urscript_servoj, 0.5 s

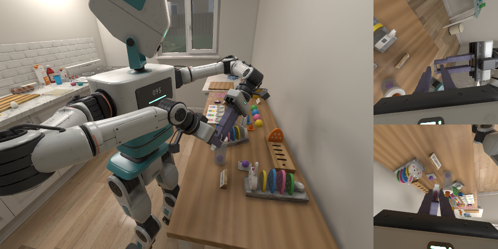R joints 104 47 -97 125 -82 42 3, 402 8 222, 18 68 -71, -97 26 0, 23. L joints 102 46 -95 104 135 -63 33, 408 34 235, -18 -69 -71, -18 -68 71, 30. Torso joints 390. Base. Camera 617 -485 591, -50 72 -48, 84 55 -4
servoj([1.8188, 0.8243, -1.6958, 2.1854, -1.4375, 0.7415, 0.0523]) # right
rq_move(209) # right
servoj([1.7731, 0.8092, -1.6610, 1.8078, 2.3520, -1.0916, 0.5823]) # left
rq_move(196) # left
set_torso([0.390])
set_base([0.000, 0.000, 0.0000])

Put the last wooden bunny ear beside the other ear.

rq_move(254) # right
servoj([1.7718, 0.8076, -1.6612, 1.8076, 2.3507, -1.0895, 0.5828]) # left
rq_move(252) # left
set_base([0.000, 0.000, 0.0003])
